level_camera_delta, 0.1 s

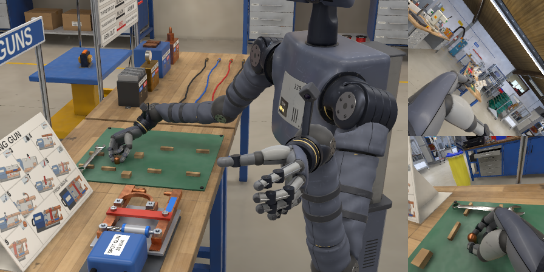R -310 858 1721, -12 68 -73, -99 0 16, 5, tips 15 33 124, 15 63 125, 6 43 71, -10 40 62, -21 40 56. L 53 371 691, -92 -4 -40, -40 11 91, 96, tips 15 12 123, 21 -106 124, 4 -106 125, -13 -107 122, -28 -104 102. Base. Camera 872, 0 41 91, 100 1 0

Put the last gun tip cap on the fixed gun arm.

R500500500500500500495t501509498i501491498m500500497r500500496l500500498 L500500500 B500500500
